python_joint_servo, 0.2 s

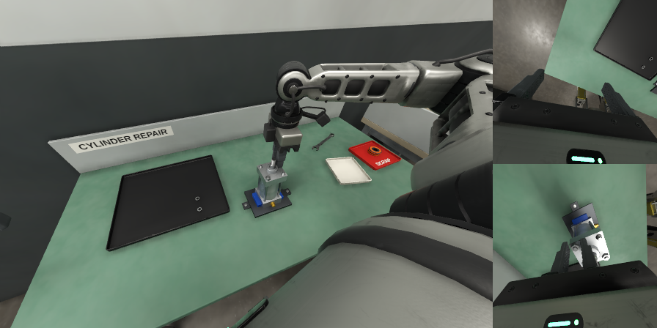R joints 106 76 -105 125 -87 88 -18, 346 -304 156, 0 0 -100, -91 41 0, 22. L joints -32 133 36 112 123 -75 42, 395 257 253, 0 0 -100, 0 -100 0, 110. Torso joints 451. Base. Head -33 45. Camera 108 -44 477, 59 -39 -71, -54 -84 0
right.servo_j([1.845, 1.325, -1.839, 2.179, -1.517, 1.529, -0.309])
right.gripper.move(0.022)
left.servo_j([-0.552, 2.321, 0.634, 1.947, 2.141, -1.304, 0.732])
left.gripper.move(0.110)
torso.move(0.451)
base.move(0.000, 0.000, 0.000)
head.move(-0.575, 0.784)

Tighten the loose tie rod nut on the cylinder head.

right.servo_j([1.818, 1.322, -1.811, 2.168, -1.519, 1.535, -0.767])
right.gripper.move(0.025)
head.move(-0.573, 0.784)
